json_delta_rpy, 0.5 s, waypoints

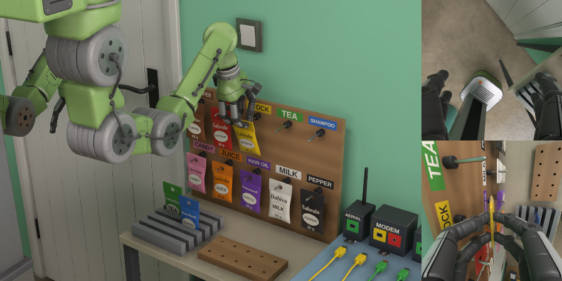R 622 -202 336, 33 -3 -94, -94 9 -33, 0, tips 18 -7 146, 18 8 146, -18 8 146, -18 -7 146. L 515 274 266, 0 0 -100, 63 -78 0, 126, tips 18 74 147, 18 -74 147, -18 -74 147, -18 74 147. Base. Camera -792 -1027 1011, 76 50 -41, 54 -84 -3

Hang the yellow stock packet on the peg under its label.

{"right": {"position": {"x": 29.7, "y": -3.4, "z": -1.6}, "rotation": {"roll": 0.1, "pitch": -1.1, "yaw": 0.0}, "thumb": {"thumb_x": 0.0, "thumb_y": 6.4, "thumb_z": -2.9}, "index": {"index_x": 0.0, "index_y": -10.8, "index_z": -4.8}, "middle": {"middle_x": 0.0, "middle_y": -12.4, "middle_z": -5.4}, "ring": {"ring_x": 0.0, "ring_y": 12.5, "ring_z": -5.6}}, "left": {"position": {"x": 0.4, "y": 0.2, "z": -0.2}, "rotation": {"roll": 0.0, "pitch": 0.1, "yaw": 0.0}}, "base": {"forward": 0.1, "left": 0.0, "turn_left": 0.0}}
